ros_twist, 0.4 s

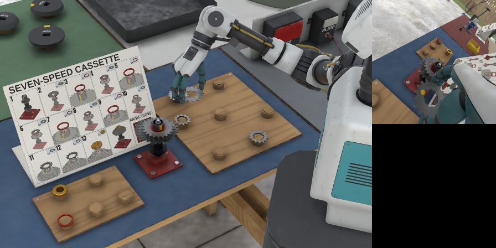R 445 -398 191, -5 5 -100, 49 87 2, 72, tips 15 4 124, 24 91 125, 6 91 125, -10 41 59, -22 41 53. Base. Camera 120 1005 1296, 18 -74 -65, -97 -26 3

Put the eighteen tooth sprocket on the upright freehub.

twist: {linear: {x: 0.113, y: 0.182, z: -0.008}, angular: {x: 0.02, y: 0.03, z: -0.43}}
gripper: {position: 0.058}
thumb: {thumb_x: 0.002, thumb_y: 0.002, thumb_z: -0.001}
index: {index_x: -0.001, index_y: -0.002, index_z: -0.001}
middle: {middle_x: 0.000, middle_y: 0.000, middle_z: 0.000}
ring: {ring_x: 0.000, ring_y: 0.000, ring_z: 0.000}
little: {little_x: 0.000, little_y: 0.000, little_z: 0.000}
cmd_vel: {linear: {x: 0.000, y: 0.000}, angular: {z: 0.000}}
